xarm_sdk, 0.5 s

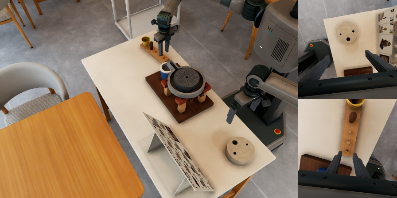R 516 -468 83, 0 0 -100, -98 -17 0, 40. L 528 218 256, 0 0 -100, 100 -1 0, 128. Base. Camera 1174 585 1258, -27 -53 -81, -87 49 -4
right.set_servo_cartesian([515.6, -468.4, 83.3, 179.9, -0.2, -79.9])
right.set_gripper_position(264)
left.set_servo_cartesian([528.2, 218.3, 256.4, -180.0, 0.1, 89.6])
left.set_gripper_position(850)
base.move(0.0, 0.0, 0.0)

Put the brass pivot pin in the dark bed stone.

right.set_servo_cartesian([517.2, -467.3, 41.7, 179.9, -0.2, -79.9])
left.set_servo_cartesian([528.2, 218.4, 256.4, -180.0, 0.1, 89.7])
base.move(-0.1, 0.1, 0.0)
